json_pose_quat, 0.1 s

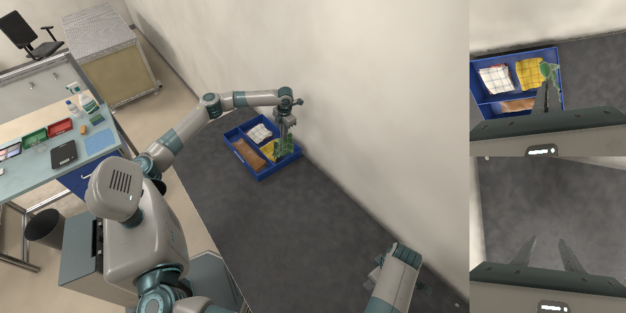R 725 -357 139, 0 0 -100, -98 -18 0, 59. L 745 375 195, 0 0 -100, 18 -98 0, 4. Base. Camera 308 -421 1150, 12 63 -77, 93 -35 -13
{"right": {"position": [0.725, -0.357, 0.139], "rotation": [0.002, -0.768, 0.641, -0.001], "gripper": 0.059}, "left": {"position": [0.745, 0.375, 0.195], "rotation": [0.002, -0.996, -0.089, 0.001], "gripper": 0.004}, "base": [0.000, 0.000, 0.000]}

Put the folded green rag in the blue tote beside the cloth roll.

{"right": {"position": [0.725, -0.358, 0.139]}, "left": {"position": [0.746, 0.381, 0.189], "gripper": 0.007}}
